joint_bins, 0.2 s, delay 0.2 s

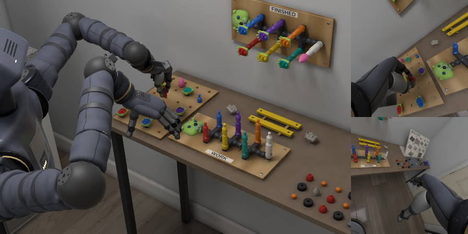R joints 125 36 -81 117 92 -97 81, 432 -88 324, 0 0 -100, 100 0 0, 96, tips 15 -12 123, 21 106 124, 4 106 125, -13 107 122, -28 104 102. L joints 113 71 -106 125 63 -100 102, 464 372 141, 0 0 -100, -60 -80 0, 3, tips 15 -34 124, 16 -60 125, 7 -44 65, -9 -41 58, -21 -40 52. Torso joints 584. Base. Camera 485 -1261 1205, 1 81 -58, 100 -5 -7

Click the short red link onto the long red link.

128 128 128 128 128 128 128 255 128 128 128 128 128 128 128 128 128 128 128 128 128 128 128 121 100 132 106 131 129 135 0 128 128 128 128 128 128 128 128 128 128 128 128 128 127 127 128 128 128 128
